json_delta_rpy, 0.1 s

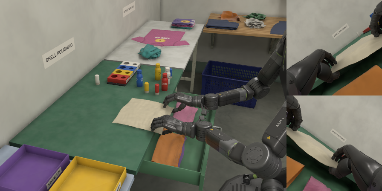R 575 -29 778, 73 7 -68, 68 6 73, 27, tips 15 26 124, 21 67 125, 4 69 125, -12 65 122, -27 67 110. L 580 168 783, 71 -8 -70, -69 7 -72, 26, tips 15 -26 124, 21 -66 125, 4 -68 125, -13 -65 122, -28 -68 109. Base. Camera 327 1164 1553, 27 -83 -50, -95 -30 -1

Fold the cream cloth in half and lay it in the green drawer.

{"right": {"position": {"x": -0.9, "y": -0.7, "z": 0.8}, "rotation": {"roll": -0.3, "pitch": 0.2, "yaw": 0.0}, "grip": 0.11, "thumb": {"thumb_x": 0.2, "thumb_y": 1.5, "thumb_z": -0.2}}, "left": {"position": {"x": -1.4, "y": 0.3, "z": 0.6}, "grip": 0.23, "thumb": {"thumb_x": -0.1, "thumb_y": 4.6, "thumb_z": 1.2}, "index": {"index_x": 0.0, "index_y": -4.8, "index_z": 0.1}, "middle": {"middle_x": -1.0, "middle_y": -1.7, "middle_z": 0.4}, "ring": {"ring_x": 0.0, "ring_y": -2.9, "ring_z": 0.0}, "little": {"little_x": 0.0, "little_y": -3.4, "little_z": -0.3}}}
